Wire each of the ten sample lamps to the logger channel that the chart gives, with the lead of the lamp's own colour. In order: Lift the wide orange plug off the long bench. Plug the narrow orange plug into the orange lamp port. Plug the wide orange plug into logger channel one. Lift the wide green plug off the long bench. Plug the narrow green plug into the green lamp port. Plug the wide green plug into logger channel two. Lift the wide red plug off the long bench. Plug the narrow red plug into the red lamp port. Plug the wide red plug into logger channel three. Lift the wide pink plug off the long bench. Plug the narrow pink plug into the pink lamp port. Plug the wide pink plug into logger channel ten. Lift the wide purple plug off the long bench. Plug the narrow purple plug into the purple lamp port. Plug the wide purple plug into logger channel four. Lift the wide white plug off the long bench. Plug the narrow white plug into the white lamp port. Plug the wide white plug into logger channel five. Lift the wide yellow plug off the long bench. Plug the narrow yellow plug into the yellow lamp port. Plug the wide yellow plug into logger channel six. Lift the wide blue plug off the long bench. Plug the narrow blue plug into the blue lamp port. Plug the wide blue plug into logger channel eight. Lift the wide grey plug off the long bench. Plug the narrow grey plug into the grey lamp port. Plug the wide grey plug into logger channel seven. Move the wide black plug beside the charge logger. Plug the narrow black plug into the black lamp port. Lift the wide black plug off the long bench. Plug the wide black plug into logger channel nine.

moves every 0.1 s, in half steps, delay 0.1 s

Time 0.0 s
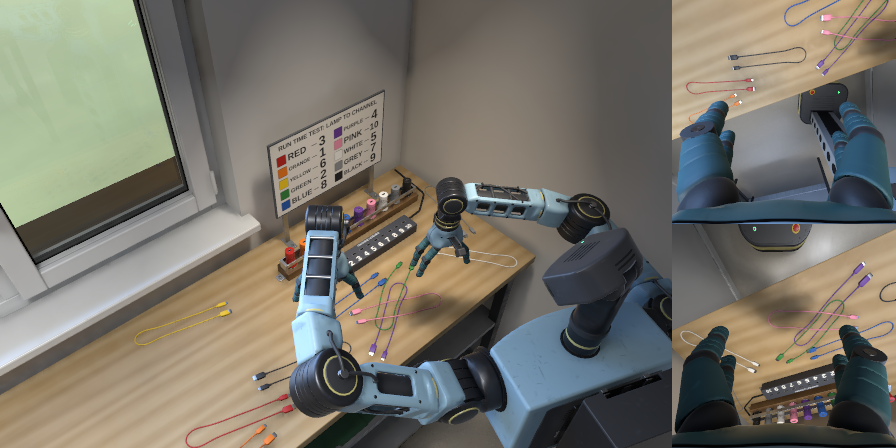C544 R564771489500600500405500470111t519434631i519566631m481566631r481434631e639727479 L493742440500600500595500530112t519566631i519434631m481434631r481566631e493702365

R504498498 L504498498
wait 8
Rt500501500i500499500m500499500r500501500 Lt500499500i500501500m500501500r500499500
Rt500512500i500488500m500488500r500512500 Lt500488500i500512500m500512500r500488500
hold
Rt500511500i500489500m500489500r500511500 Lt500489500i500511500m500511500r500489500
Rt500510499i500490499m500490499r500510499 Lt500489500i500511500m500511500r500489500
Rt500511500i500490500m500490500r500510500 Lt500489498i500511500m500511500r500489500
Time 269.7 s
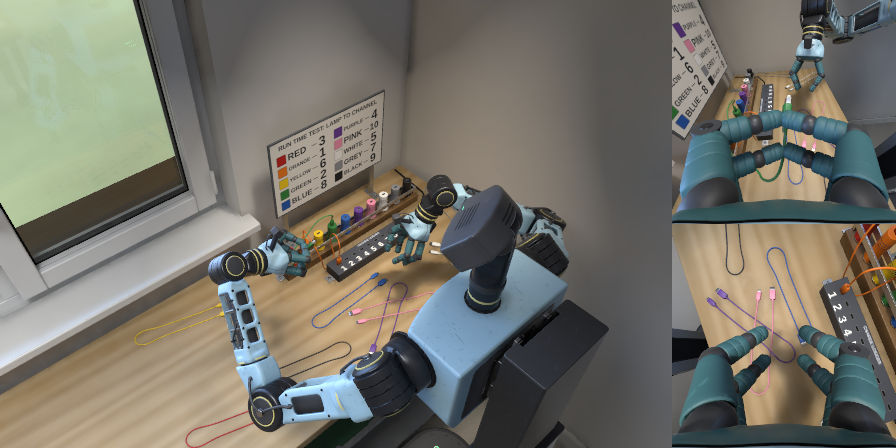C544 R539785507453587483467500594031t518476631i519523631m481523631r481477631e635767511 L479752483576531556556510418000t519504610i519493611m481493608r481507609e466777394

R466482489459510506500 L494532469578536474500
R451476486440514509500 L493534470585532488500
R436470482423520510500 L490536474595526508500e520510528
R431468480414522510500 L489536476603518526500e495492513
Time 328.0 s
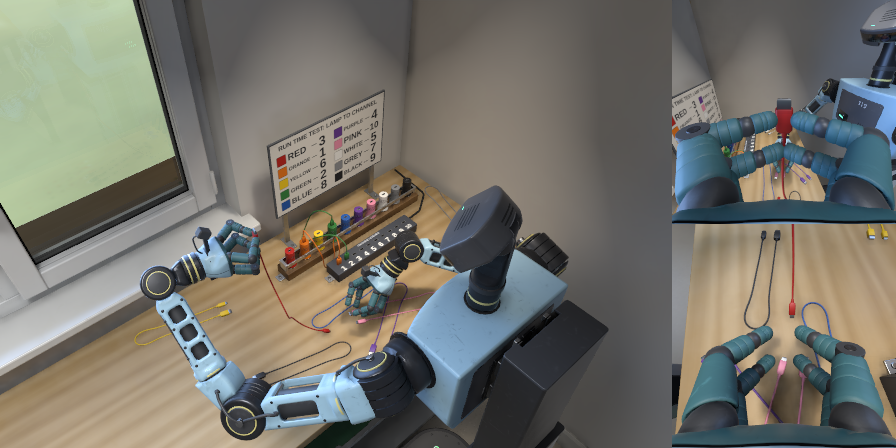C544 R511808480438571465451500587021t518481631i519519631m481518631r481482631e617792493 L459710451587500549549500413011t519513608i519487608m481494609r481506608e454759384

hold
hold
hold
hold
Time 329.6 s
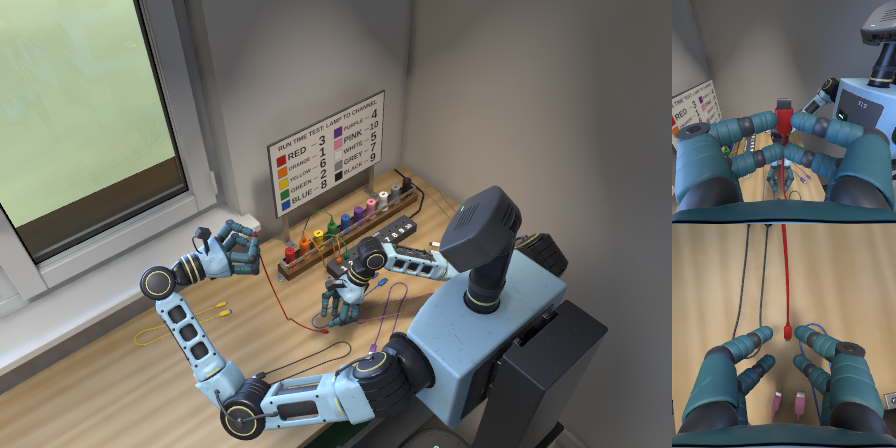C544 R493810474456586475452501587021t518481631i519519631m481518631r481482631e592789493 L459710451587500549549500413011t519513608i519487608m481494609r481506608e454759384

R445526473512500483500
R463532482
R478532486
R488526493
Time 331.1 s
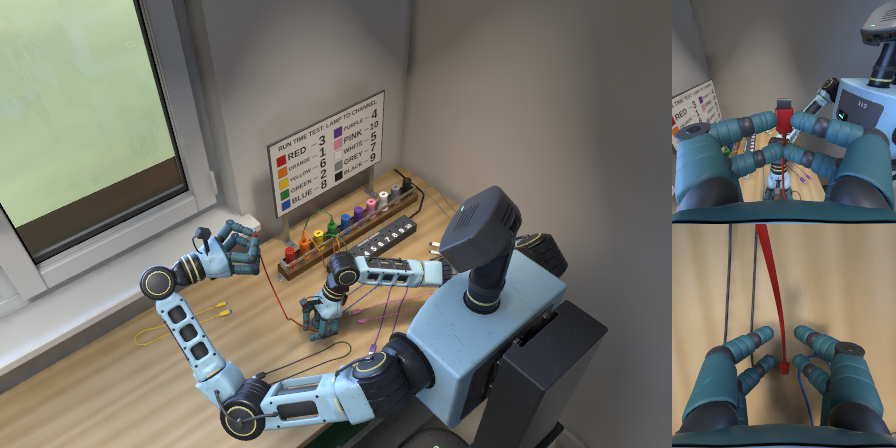C544 R482817469463591480452500588018t518483631i519517631m481517631r481483631e576785488 L459710451587500549549500413011t519513608i519487608m481494609r481506608e454759384

R502498499t500505500i500495500m500495500r500504500
Rt500505500i500495500m500495500r500504500
Rt500505500i500495500m500495500r500504500
Rt500505500i500495500m500495500r500504500
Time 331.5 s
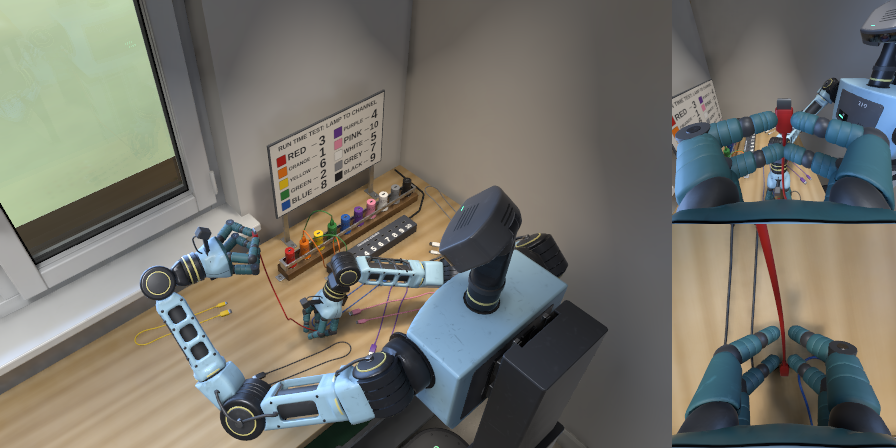C544 R482817469462590479452500588006t518489631i519511631m481511631r481488631e577785488 L459710451587500549549500413011t519513608i519487608m481494609r481506608e454759384

Rt500505500i500495500m500495500r500504500
Rt500505500i500495500m500495500r500504500
Rt500505500i500495500m500500499r500499500
Rt500506500i500494500
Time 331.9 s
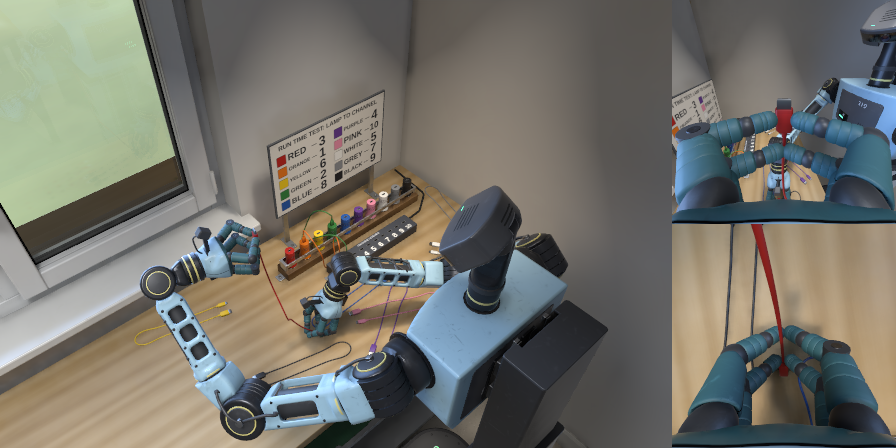C544 R482817469462590479452500588000t518494632i519507632m481508632r481490632e577785488 L459710451587500549549500413011t519513608i519487608m481494609r481506608e454759384

Ri500493499m500500499
Rt500504498i500494497m500494498r500505498
Rt500509495i500487493m500488496r500513496
Rt500513493i500481490m500482493r500518493
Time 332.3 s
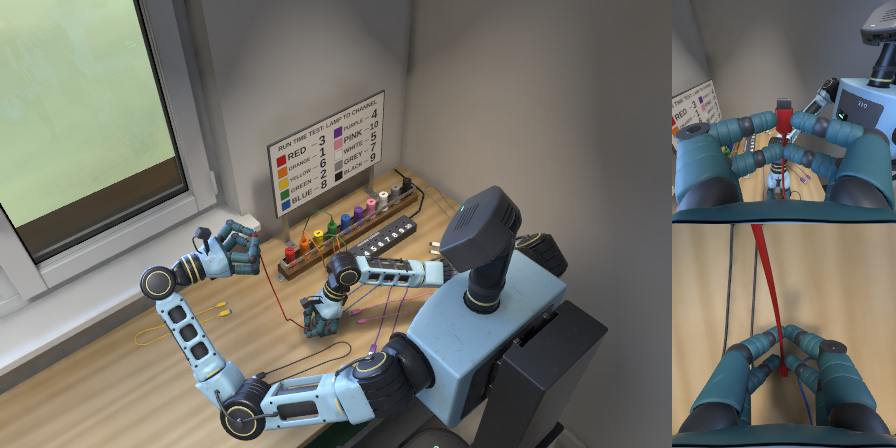C544 R482817469462590479452500588000t518495633i519507633m481507631r481489631e577785488 L459710451587500549549500413011t519513608i519487608m481494609r481506608e454759384

Rt500512494i500482491m500484493r500516493
Rr500516493
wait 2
R501486502
R500470504 L502500499
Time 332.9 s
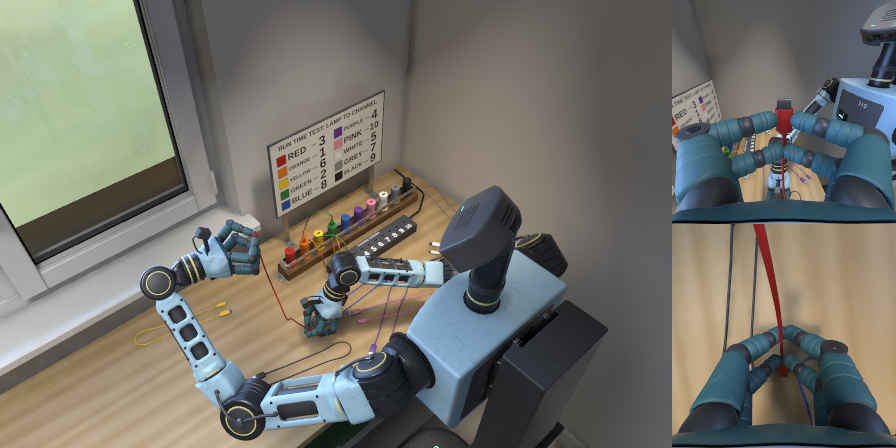C544 R482817469462590479452500588000t518496632i519507632m481506631r481490631e577785488 L459710451587500549549500413011t519513608i519487608m481494609r481506608e454759384

R495442509 L492502506500494500500
R492418511 L477504513500486500500
R489400514 L453508527500470500500
R487392519503504501500 L428512540501456502500
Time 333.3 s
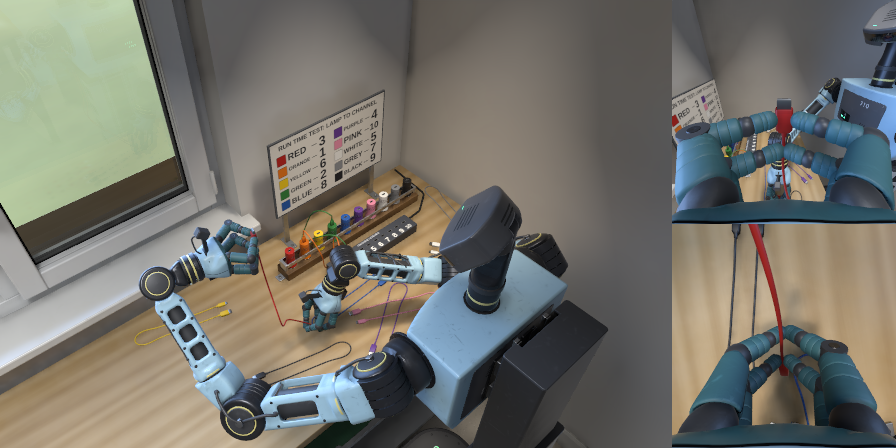C544 R481810470462590479452500588000t518496632i519507632m481506631r481490632e575783489 L458710452586499551551500414011t519513608i519487608m481494609r481506608e454759384

R487398528504518505500i500482491m500484492r500517492 L409516550501444502500
R486412540508536507500i500481490m500483492 L399518557501438502500
R487432557512556516500 L393520559498436501500
R489448570516574524500t500512493m500483491r500518491 L392520558498434501500
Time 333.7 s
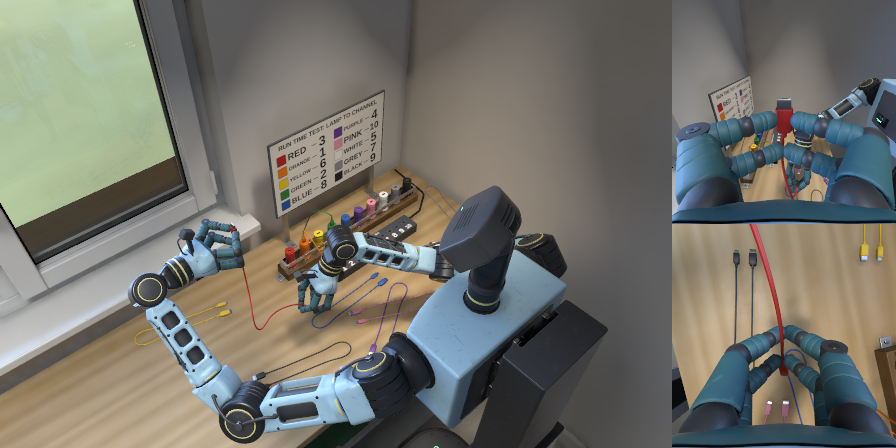C544 R478794474459590484458497591000t518496632i519507632m481506631r481490631e570777491 L445713460570499571571500430010t519513608i519487608m481494609r481506608e454758382

R489458580518582533500i500480490 L392520558500434500500
R490462582519586540500 L399518552501438502500e499500489
R491462584519582549500m500483491e524518504 L417514544501448502500
R492462586518580556500 L439510531500462500500
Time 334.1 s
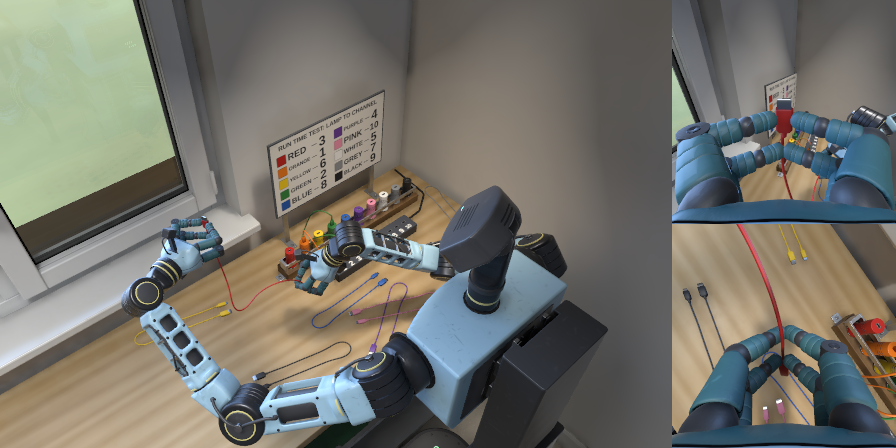C544 R476787486445583511499486599000t518496631i519507632m481506631r481490631e572778492 L427716470543500590590500457010t519513608i519487608m481494609r481506608e454758381

R495462587517572563500 L467504518500476500500
R496462586517564569500 L485502510
R497464588517556574500
R495466588517546578500
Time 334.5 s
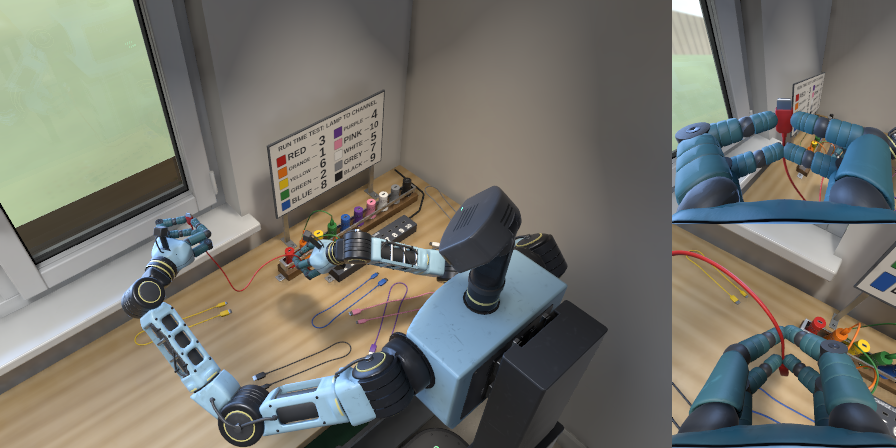C544 R474780501434562543543484589000t518496631i519506632m481506631r481490631e577782492 L419718474528500596596500472010t519513608i519487608m481494609r481506608e454758380

R491476588515534573500e540526496
R484488587515524564500e530518497
R471508584510514544500e510504502
R460524579e490494502
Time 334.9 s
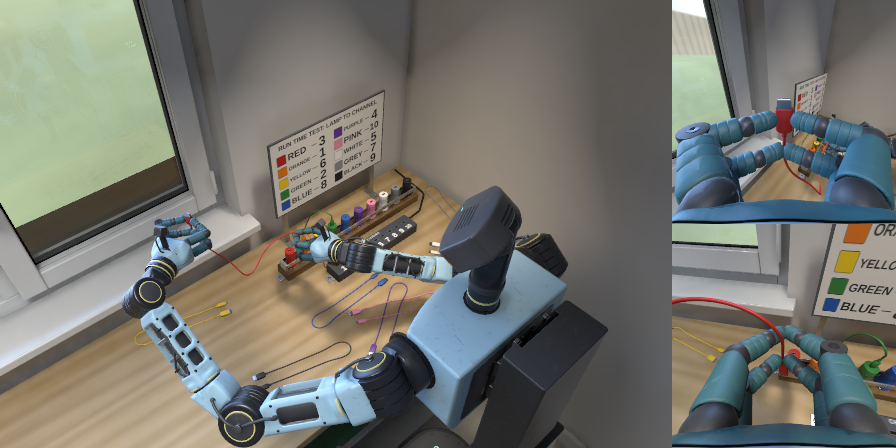C544 R472775515428531562565499576000t518496631i519506632m481506631r481490631e583787491 L418718474527500596596500473010t519513608i519487608m481494609r481506608e454758380

R457538567503502512500e479488503 L504498498
R461542554503500505500e479486501
R475540536
R490530520
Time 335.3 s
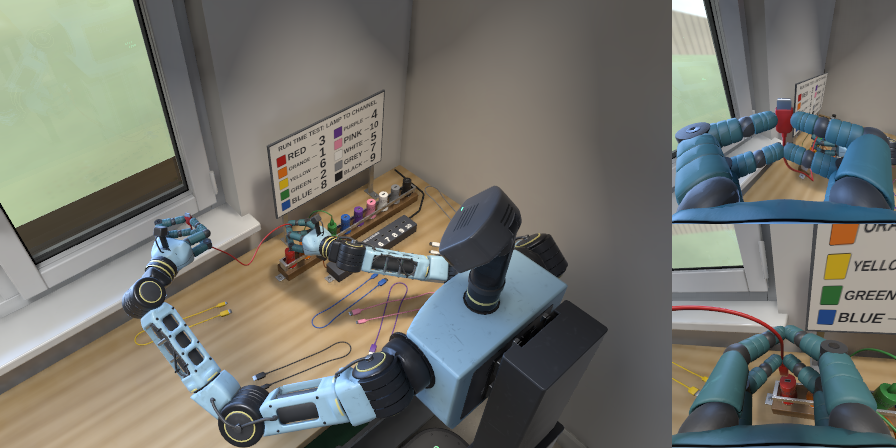C544 R466779527427521565568505574000t518496631i519506632m481506631r481490631e581786491 L418718474527500596596500473010t519513608i519487608m481494609r481506608e454758380

R497520508
Rt501511495i500483492m500485493r500516493
Rt501508497i500488494m500490495r500511495
Rt500507497i500489495m500491496r500509496
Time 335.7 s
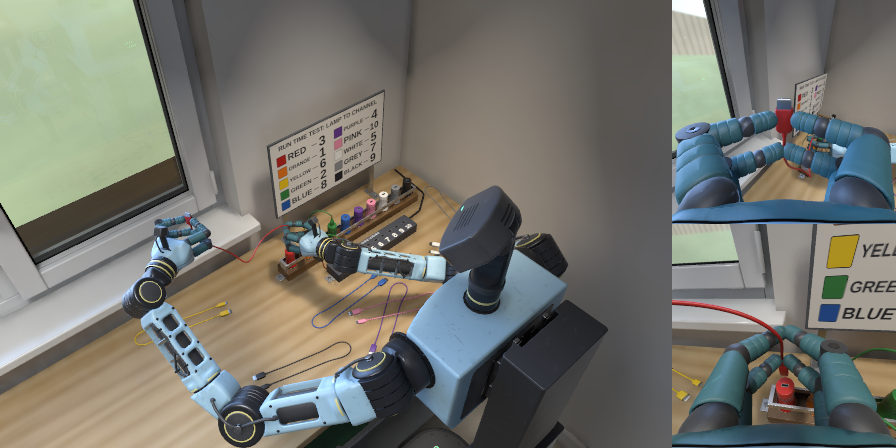C544 R464783530427520565567505574000t518496631i519507632m481506631r481490632e580785491 L419718474527500596596500473010t519513608i519487608m481494609r481506608e454758380

Rt500507497
Rm500491496
Rr500510496
hold
hold
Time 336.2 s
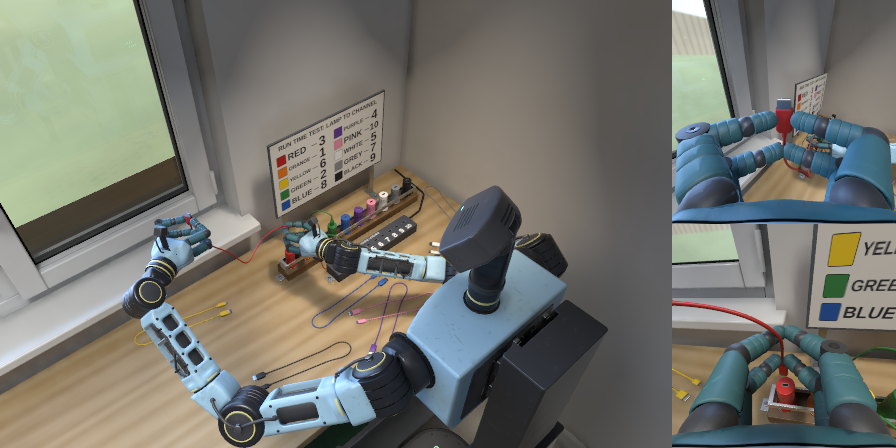C544 R464784530427520565567505574000t518495632i519507632m481506632r481490632e580785491 L419718474527500596596500473010t519513608i519487608m481494609r481506608e454758380

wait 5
R504502498499500498500
R505506497497502495500
R505514497496502491500
R505518497495502489500
R504518498496502491500
